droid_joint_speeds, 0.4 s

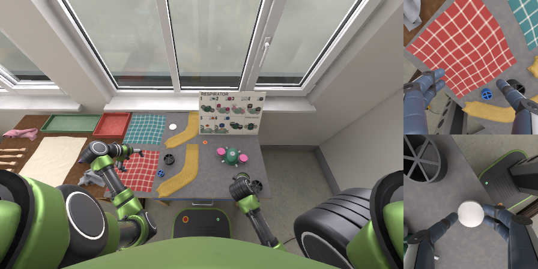R joints -23 -35 126 -34 -69 -120, 287 -196 800, 0 -1 -100, -86 51 0, 44, tips 0 -31 145, 12 30 146, -12 30 146. L joints 38 -4 117 41 -103 111, 401 381 885, 0 0 -100, 71 -71 0, 93, tips 0 56 145, 12 -54 146, -12 -54 146. Torso joints 641. Base. Head 0 57. Camera 101 0 1633, 54 0 -84, 0 -100 0

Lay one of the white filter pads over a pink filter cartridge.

[0.03, 0.00, 0.04, 0.03, 0.00, -0.03, 0.77, 0.000, 0.000, 0.000, 0.000, 0.000, 0.000, 0.000, 0.000, 0.000, 0.00, 0.00, 0.00, 0.00, 0.00, 0.00, 0.26, 0.000, 0.000, 0.000, 0.000, 0.000, 0.000, 0.000, 0.000, 0.000, 0.000, 0.000, 0.000, 0.000, 0.00, 0.00]
